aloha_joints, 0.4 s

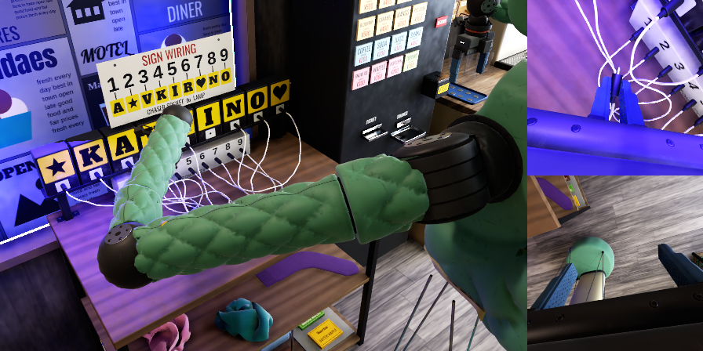R joints 83 82 -70 135 -81 100 -126, 507 -401 366, 0 0 -100, 0 -100 0, 110. L joints 58 60 -62 100 50 -87 79, 830 487 152, 31 29 -91, 68 -73 0, 13. Torso joints 717. Base. Camera -305 800 928, 71 -42 -57, -53 -85 -2
[1.005, 1.042, -1.085, 1.745, 0.869, -1.516, 1.382, 0.12, 1.448, 1.436, -1.219, 2.361, -1.422, 1.743, -2.206, 1.00, 0.717, 0.000, 0.000, 0.000]

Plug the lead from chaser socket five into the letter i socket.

[1.071, 0.898, -1.135, 1.733, 0.876, -1.473, 1.173, 0.00, 1.448, 1.437, -1.218, 2.363, -1.421, 1.742, -2.206, 1.00, 0.717, 0.000, 0.000, 0.000]
